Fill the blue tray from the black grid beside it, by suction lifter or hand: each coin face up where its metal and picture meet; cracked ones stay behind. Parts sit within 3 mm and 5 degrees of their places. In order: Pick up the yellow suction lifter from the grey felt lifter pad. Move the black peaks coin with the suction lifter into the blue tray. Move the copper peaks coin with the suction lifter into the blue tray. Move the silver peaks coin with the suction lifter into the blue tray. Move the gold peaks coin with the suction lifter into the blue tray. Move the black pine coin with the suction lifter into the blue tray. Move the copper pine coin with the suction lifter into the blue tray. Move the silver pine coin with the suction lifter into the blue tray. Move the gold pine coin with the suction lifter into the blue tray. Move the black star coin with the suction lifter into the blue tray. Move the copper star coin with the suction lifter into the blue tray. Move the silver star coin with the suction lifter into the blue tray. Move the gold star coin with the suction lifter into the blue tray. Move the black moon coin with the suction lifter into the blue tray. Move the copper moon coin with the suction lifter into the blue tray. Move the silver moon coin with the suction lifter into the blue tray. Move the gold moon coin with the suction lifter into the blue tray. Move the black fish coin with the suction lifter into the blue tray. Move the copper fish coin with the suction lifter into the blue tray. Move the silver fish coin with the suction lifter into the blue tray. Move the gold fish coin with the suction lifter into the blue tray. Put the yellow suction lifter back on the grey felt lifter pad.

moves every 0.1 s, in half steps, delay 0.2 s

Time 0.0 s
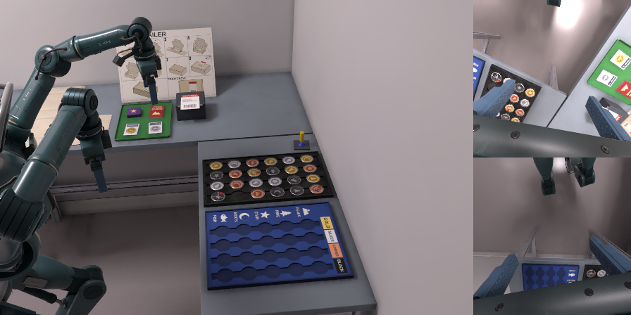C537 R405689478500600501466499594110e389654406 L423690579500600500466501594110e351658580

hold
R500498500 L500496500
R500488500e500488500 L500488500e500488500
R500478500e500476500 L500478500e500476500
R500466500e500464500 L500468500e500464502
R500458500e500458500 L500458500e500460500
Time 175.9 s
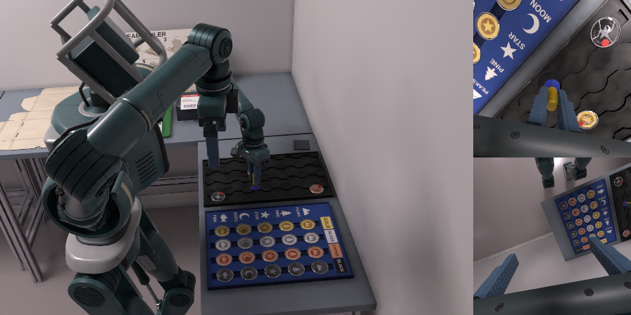C537 R484639437500600501507499600110e440604379 L509751547501599487441511580015e460669606

L559500587506500500500e505492498
L559500587506500500500
L559500587506500500500
L559502587506500500500
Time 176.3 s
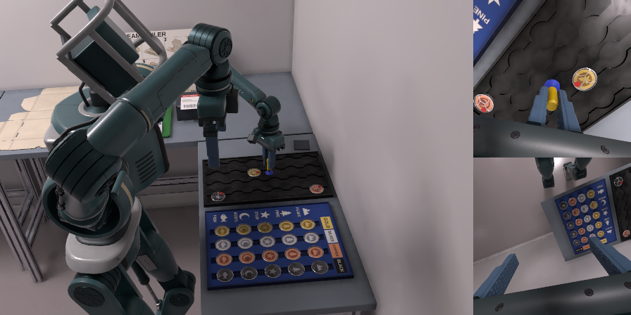C537 R484639437500600501507499600110e440604379 L520751564500600490441508580015e460668606

L559502587
L559504587504500500500
L559504587506500500500
L559504585506500500500
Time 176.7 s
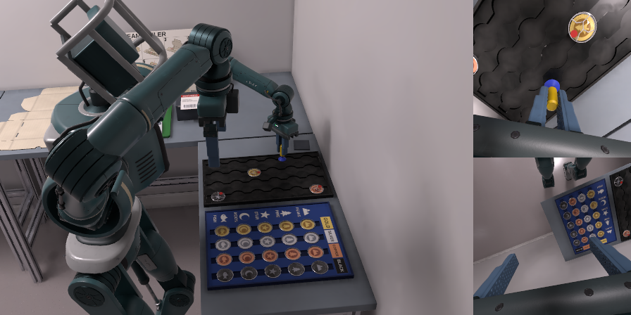C537 R484639437500600501507499600110e440604379 L532751583500600493441505581015e465669603

L556504584506500500500
L551508578506500500500
L542508563
L530510544504500500500
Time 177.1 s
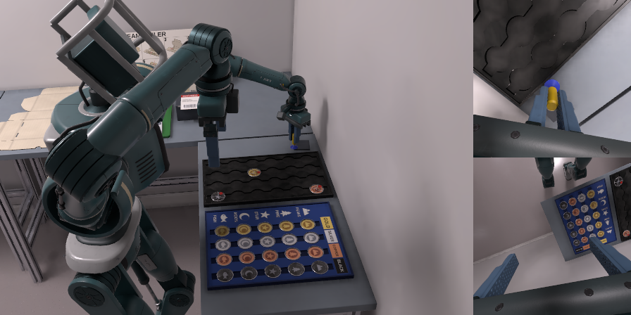C537 R484639437500600501507499600110e440604379 L544752601500600497441502581015e475673596

L517506524
hold
L501500503503500499500
hold
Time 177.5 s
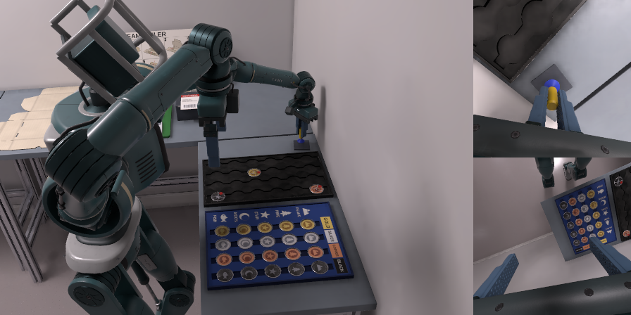C537 R484639437500600501507499600110e440604379 L549754609500600499441500581015e481676590

hold
L501500498
L501504498
L501508498
L500512500
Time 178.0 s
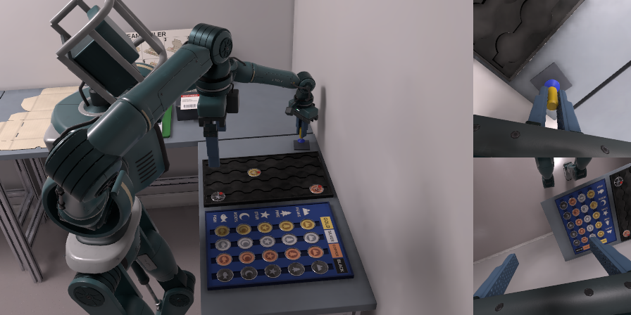C537 R484639437500600501507499600110e440604379 L550754609500600500441500581015e480676590

L500512500
L500512500
L500512500
L500512500
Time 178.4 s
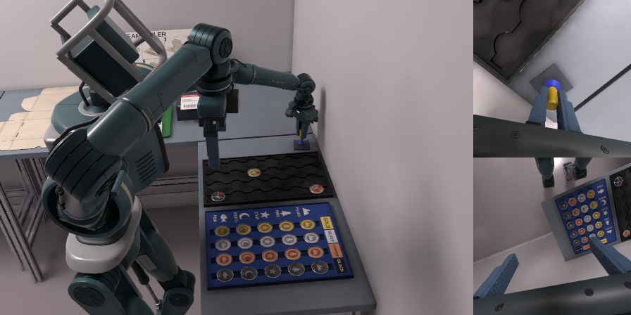C537 R484639437500600501507499600110e440604379 L550757609500600500441500581015e481677589

L500512500
L500512500
L500510500
L500500500
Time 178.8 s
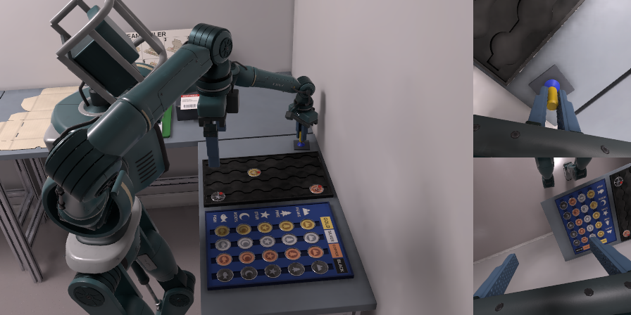C537 R484639437500600501507499600110e440604379 L550759609500600500441500581015e482679588

hold
hold
hold
hold
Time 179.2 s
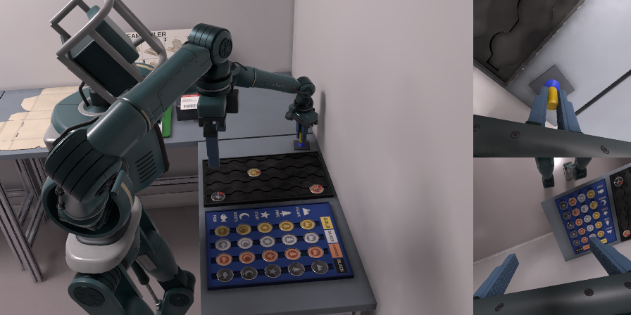C537 R484639437500600501507499600110e440604379 L550759609500600500441500581015e482679588

hold
L500500500500500500525
hold
hold
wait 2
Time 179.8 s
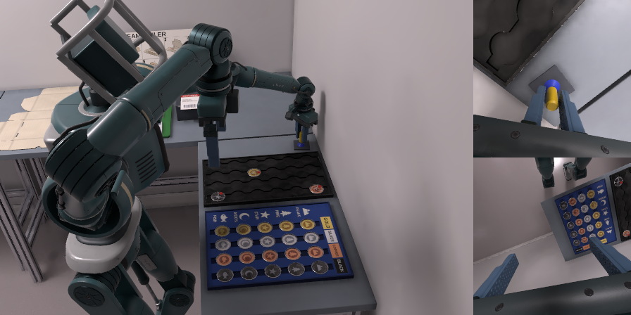C537 R484639437500600501507499600110e440604379 L550759609500600500441500581031e482679588

hold
L500494500500500500520
L500478500
L497456501500500500537
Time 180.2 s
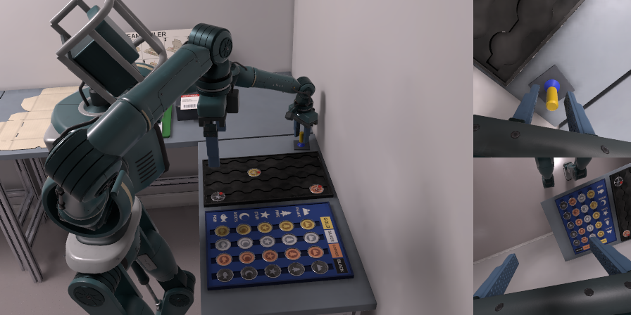C537 R484639437500600501507499600110e440604379 L550758609500600500441500581043e481678588

L490434503
L480422501500500500539
L464420503
L448428506500500500531
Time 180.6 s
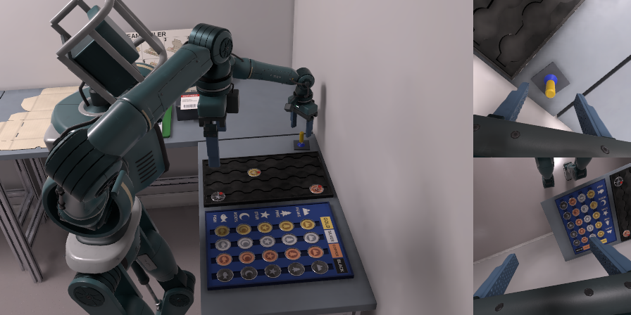C537 R484639437500600501507499600110e440604379 L547744609500600500441500581084e476671595

L438442506
L440458505
L454474503
L471486502
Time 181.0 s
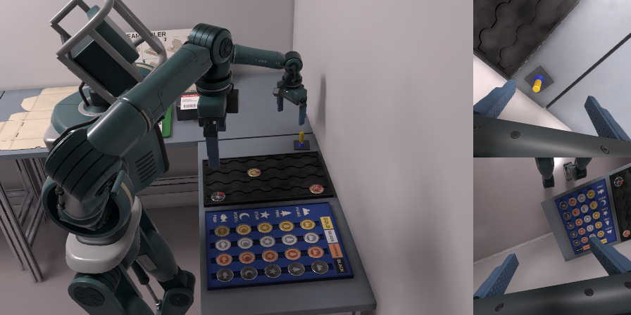C537 R484639437500600501507499600110e440604379 L535732610500600501441500581110e461664606

hold
hold
hold
hold
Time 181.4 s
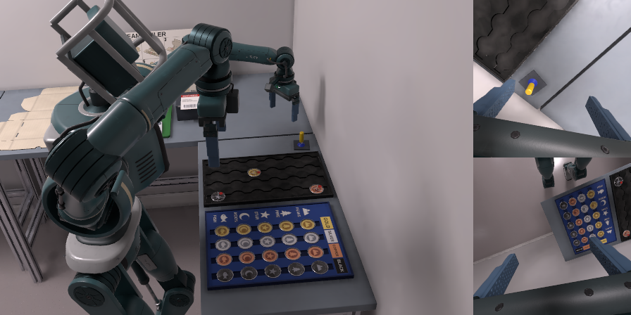C537 R484639437500600501507499600110e440604379 L532731610500600500441500581110e458664608

L498500499
hold
hold
hold
hold
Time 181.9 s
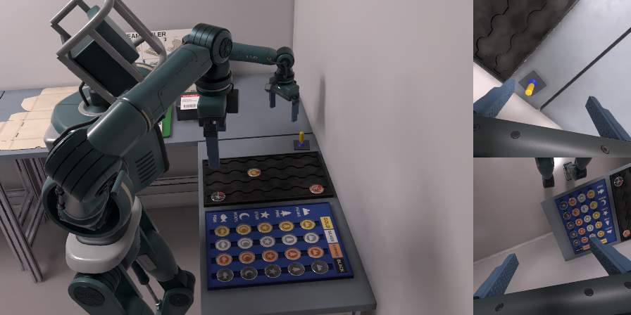C537 R484639437500600501507499600110e440604379 L532731610500600500441500581110e458664608

hold
hold
hold
hold
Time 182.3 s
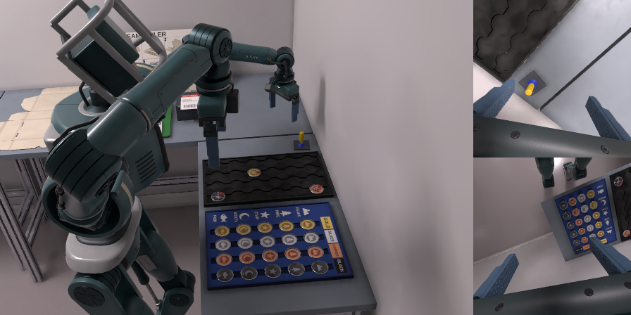C537 R484639437500600501507499600110e440604379 L532731610500600500441500581110e458664608

hold
hold
hold
hold
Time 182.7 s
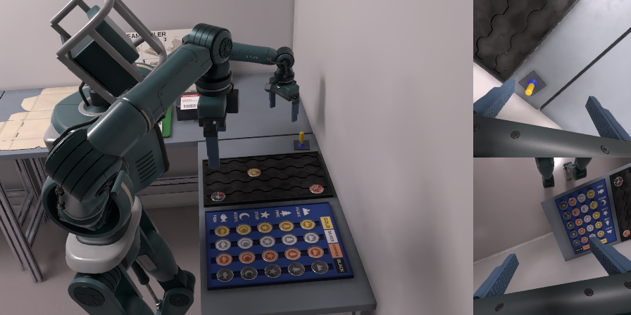C537 R484639437500600501507499600110e440604379 L532731610500600500441500581110e458664608

done
